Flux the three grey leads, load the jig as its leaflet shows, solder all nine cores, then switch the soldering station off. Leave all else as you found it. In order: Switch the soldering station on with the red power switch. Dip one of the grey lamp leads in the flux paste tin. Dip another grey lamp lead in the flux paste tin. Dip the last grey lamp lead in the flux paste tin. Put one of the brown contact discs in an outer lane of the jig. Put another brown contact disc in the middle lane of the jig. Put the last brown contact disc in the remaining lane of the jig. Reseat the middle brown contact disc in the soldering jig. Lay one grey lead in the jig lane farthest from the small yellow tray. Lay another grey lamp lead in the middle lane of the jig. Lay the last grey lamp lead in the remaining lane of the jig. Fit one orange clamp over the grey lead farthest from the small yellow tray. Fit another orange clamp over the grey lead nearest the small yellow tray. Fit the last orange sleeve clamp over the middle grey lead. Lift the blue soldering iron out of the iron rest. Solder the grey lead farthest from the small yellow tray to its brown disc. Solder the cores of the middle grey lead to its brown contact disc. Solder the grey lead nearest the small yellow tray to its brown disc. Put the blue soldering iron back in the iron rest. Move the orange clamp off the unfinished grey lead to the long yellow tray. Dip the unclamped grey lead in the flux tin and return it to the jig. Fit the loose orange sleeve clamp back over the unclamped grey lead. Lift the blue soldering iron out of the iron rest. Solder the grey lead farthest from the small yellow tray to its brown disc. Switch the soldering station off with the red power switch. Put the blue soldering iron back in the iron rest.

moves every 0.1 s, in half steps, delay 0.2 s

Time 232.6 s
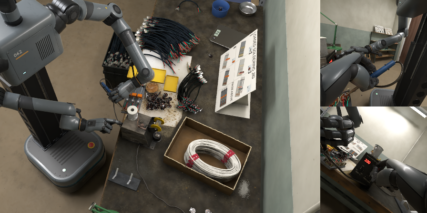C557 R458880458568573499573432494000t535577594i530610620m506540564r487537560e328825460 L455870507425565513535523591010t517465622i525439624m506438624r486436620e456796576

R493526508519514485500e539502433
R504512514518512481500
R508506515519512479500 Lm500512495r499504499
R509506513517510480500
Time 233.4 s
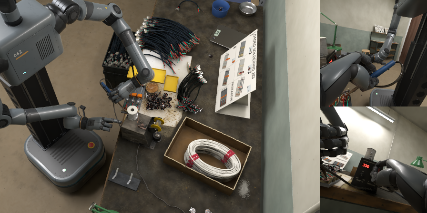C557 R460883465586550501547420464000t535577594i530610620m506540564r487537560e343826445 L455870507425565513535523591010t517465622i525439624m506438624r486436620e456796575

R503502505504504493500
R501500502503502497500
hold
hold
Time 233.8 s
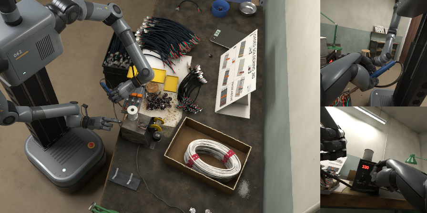C557 R461883467590544500540419458000t535577594i530610620m506540564r487537560e347826447 L455870507425565513535523591010t517465622i525439624m506438624r486436620e456796575

Lm500512494r499504499
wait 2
L500494500r499504499
L499490502r499504499
L500490506
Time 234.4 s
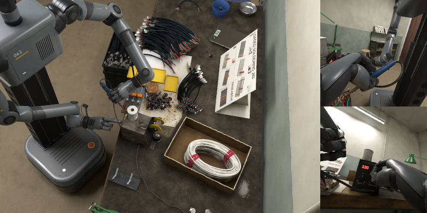C557 R461883467590544500540419457000t535577594i530610620m506540564r487537560e346826447 L455870507425565513535523591010t517465622i525439624m506438624r486436620e456796576

L499492510
L499496510
L499500510
L500504506t505470486r499504499
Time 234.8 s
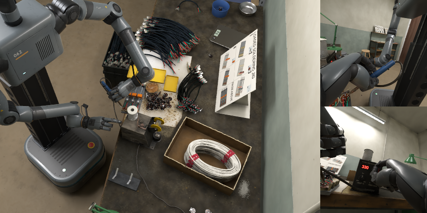C557 R461883467590544500540419457000t535577594i530610620m506540564r487537560e346826447 L455868508425565513535522591010t516465622i525439624m506438624r486436620e455795577

L501506502r499504499
L500506500r499504499
L500508500r499504499
L502506501r499504499
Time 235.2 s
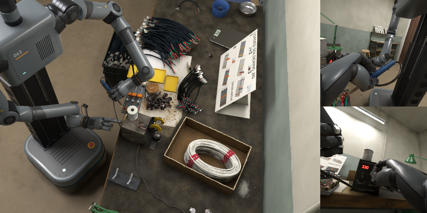C557 R461883467590544500540419457000t535577594i530610620m506540564r487537560e346826447 L455869509425564513535523591010t517465622i525439624m506438624r486436620e455795577

Lr499504499
L502500501r499504499
Lr499504499
Lr499504499
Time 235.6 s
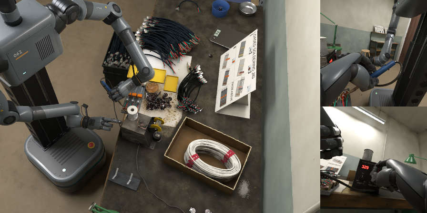C557 R461883467590544500540419457000t535577594i530610620m506540564r487537560e346826447 L456870509425565513535523591010t517465622i525439624m506438624r486436620e455795576

Lr499504499
Lr499504499
Lr499504499
Lr499504499
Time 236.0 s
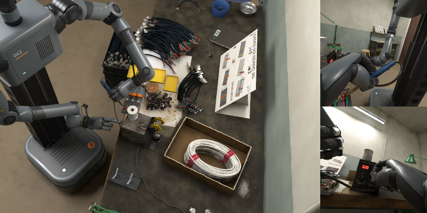C557 R461883467590544500540419457000t535577594i530610620m506540564r487537560e346826447 L456870509425565513535523591010t517465622i525439624m506438624r486436620e455795576

Lr499504499
Lr499504499
L499502502r499504499
Lr499504499
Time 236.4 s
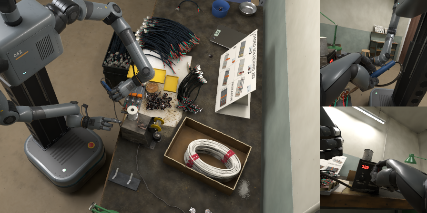C557 R461883467590544500540419457000t535577594i530610620m506540564r487537560e346826447 L456870509425565513535523591010t517465622i525439624m506438624r486436620e455795576

L499502502r499504499
L498504501r499504499
Lr499504499
Lr499504499
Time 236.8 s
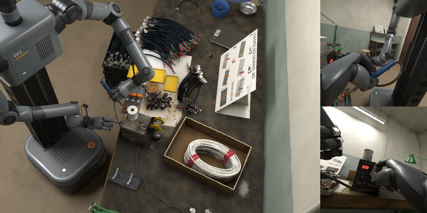C557 R461883467590544500540419457000t535577594i530610620m506540564r487537560e346826447 L456870509425565513535523591010t517465622i525439624m506438624r486436620e455796576

L500500500502502501500r499504499
Lt505471487r499504499
Lr499504499
Lr499504499
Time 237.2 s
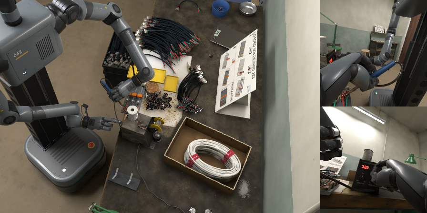C557 R461883467590544500540419457000t535577594i530610620m506540564r487537560e346826447 L456870509425565514536522591010t517465622i525439624m506438624r486436620e455796576

Lr499504499
Lr499504499
Lr499504499
Lr499504499
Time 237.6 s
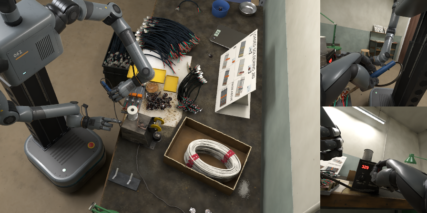C557 R461883467590544500540419457000t535577594i530610620m506540564r487537560e346826447 L456870509425565514536522590010t517465622i525439624m506438624r486436620e455796576

L502500501r499504499
Lr499504499
L502498501r499504499
L502496501r499504499
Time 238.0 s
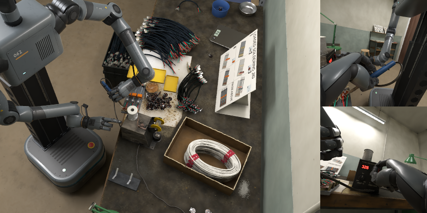C557 R461883467590544500540419457000t535577594i530610620m506540564r487537560e346826447 L456870509425565514536522590010t517465622i525439624m506438624r486436620e456796576

L502492501r499504499
L501490498r499503499
L499490498r499503499
L499492496r499503499
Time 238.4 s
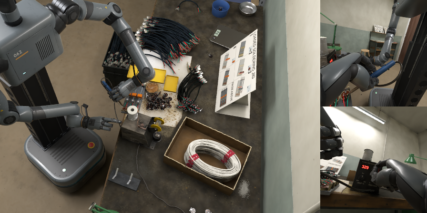C557 R461883467590544500540419457000t535577594i530610620m506540564r487537560e346826447 L456869509425565514536522591010t517465622i525439624m506438624r486436620e456795576

L499494496r499503499
L499496496r499503499
Lr499503499
Lr499503499
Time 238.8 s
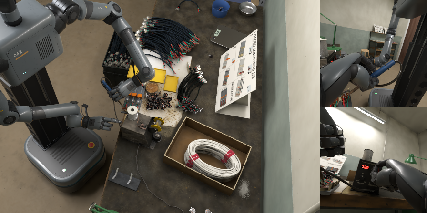C557 R461883467590544500540419457000t535577594i530610620m506540564r487537560e346826447 L456868508425565514536522591010t517465622i525439624m506438624r486436619e456795576

Lr499503499
Lr499503499
Lt504470487r499503499
Lr499503499
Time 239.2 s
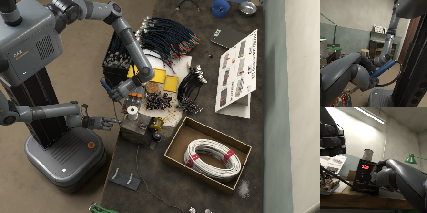C557 R461883467590544500540419457000t535577594i530610620m506540564r487537560e346826447 L456868508425565514536522591010t517465622i525439624m506438624r486436619e456795576

Lr499503499
Lt504470486r499503499
L499500504r499503499
L496500505r499503499
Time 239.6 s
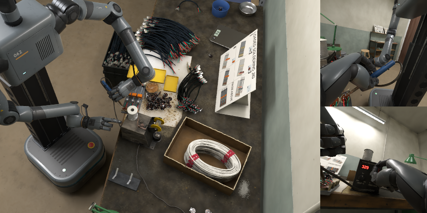C557 R461883467590544500540419457000t535577594i530610620m506540564r487537560e346826447 L456868508425565514536522591010t517465623i525439624m506438624r486436619e456795576

L496500505r499503499
L496502505r499503499
L497504503t505470486r499503499
L499506502r499503499
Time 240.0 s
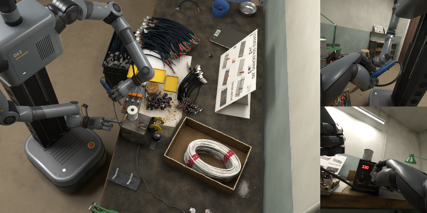C557 R461883467590544500540419457000t535577594i530610620m506540564r487537560e346826447 L455868509425565514536522591010t516465623i525439624m506438624r486436619e456795577

L500508500r499503499
L500508500r499503499
Lr499503499
L502504501r499503499
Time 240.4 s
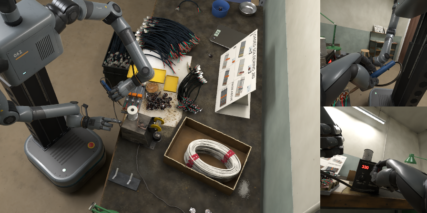C557 R461883467590544500540419457000t535577594i530610620m506540564r487537560e346826447 L455869509425565514536522591010t516465623i525439624m506438624r486436619e455795577

L502502501r499503499
L502500501r499503500
Lr499502500
Lr499503500
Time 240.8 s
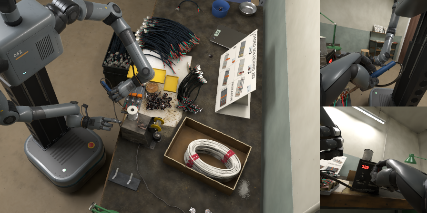C557 R461883467590544500540419457000t535577594i530610620m506540564r487537560e346826447 L456870509425565514536522591010t516465623i525439624m506438624r486435619e455796576

Lr499503499
Lr499503499
Lr499503499
Lr499503499
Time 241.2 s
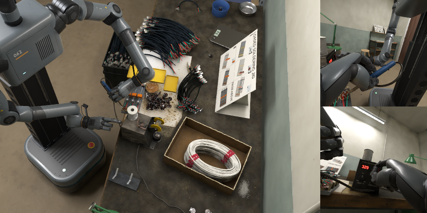C557 R461883467590544500540419457000t535577594i530610620m506540564r487537560e346826447 L456870509425565514536522591010t516465623i525439624m506438624r486435620e455796576

Lr499503499
Lr499503499
Lr499503499
Lr499503499
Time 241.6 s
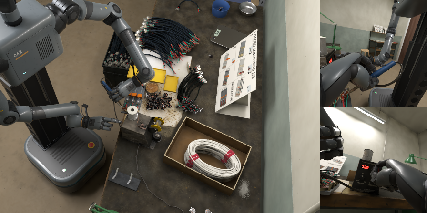C557 R461883467590544500540419457000t535577594i530610620m506540564r487537560e346826447 L456870509425565514536522591010t516465623i525439624m506438624r486435619e455796576

L499498502r498503500
Lr498502500
Lr498503499
L498498499r499503499
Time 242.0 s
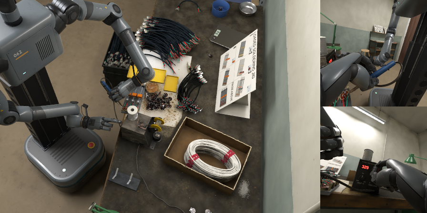C557 R461883467590544500540419457000t535577594i530610620m506540564r487537560e346826447 L456870509425565514536522591010t516465623i525439624m506438624r486435619e455796576

Lr499503499
Lr498503500
Lr498503500
Lr498503499
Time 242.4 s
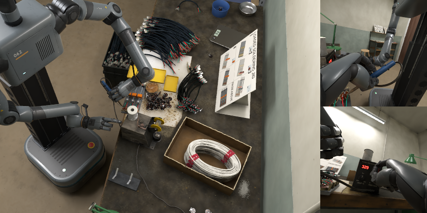C557 R461883467590544500540419457000t535577594i530610620m506540564r487537560e346826447 L455870509425565514536522591010t516465623i525439624m506438624r486435619e455796576

Lr499503499
Lr499503499
L499496502r498503499
L499492502r498503499
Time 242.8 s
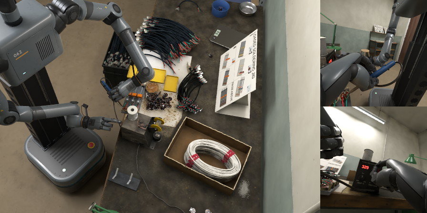C557 R461883467590544500540419457000t535577594i530610620m506540564r487537560e346826447 L456870509425565514536522591010t516465623i525439624m506438624r486435619e455795576

L500488500r498503499
L502488501r498503500
L506490502r498502500
L510494503r498503499
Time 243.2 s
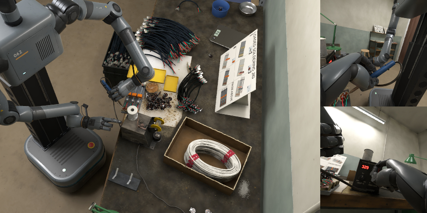C557 R461883467590544500540419457000t535577594i530610620m506540564r487537560e346826447 L455868509425565514536522591010t516465623i525439624m506438624r486436619e455795577

L511498504r499503499
L510502503r498503499
L506504502r498503499
L501506502r498503499
